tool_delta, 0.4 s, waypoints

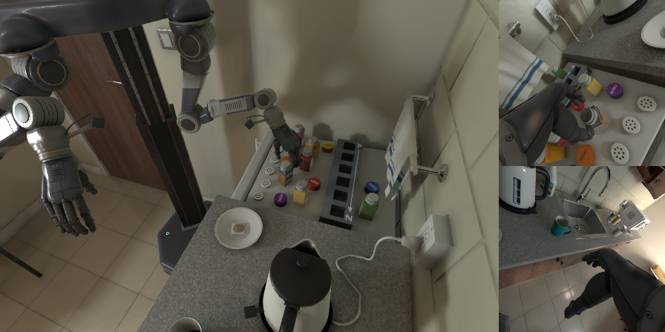R -415 489 371, 0 100 0, 32 0 -95, 96, tips 15 -12 123, 21 106 124, 4 106 125, -13 107 122, -28 104 102. L 86 676 690, 0 100 0, -66 0 75, 55, tips 15 -12 124, 24 -82 125, 6 -82 125, -10 -40 66, -21 -39 59. Base. Camera 791, -5 71 71, 100 7 0

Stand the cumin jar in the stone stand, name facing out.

R500500500500500500500 L499501535500500500490t500496500i500505500m500505500r500500501l500500500 B500500500
